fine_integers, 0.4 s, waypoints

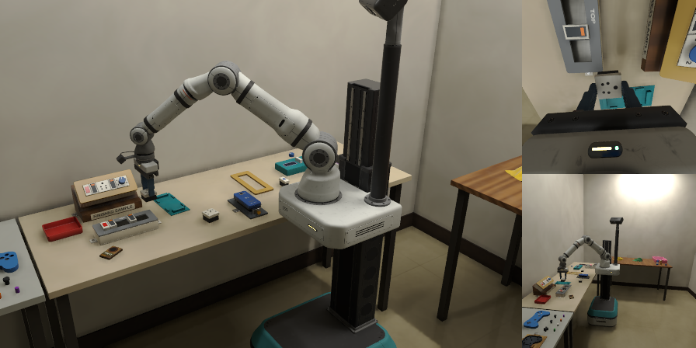R 528 -420 872, 0 -1 -100, 5 -100 1, 44. Base. Camera 1077 1235 1697, -49 -77 -41, -84 54 -1
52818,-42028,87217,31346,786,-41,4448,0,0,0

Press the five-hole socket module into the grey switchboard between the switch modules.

63064,-37287,86767,31390,779,37,3449,-9,3,4
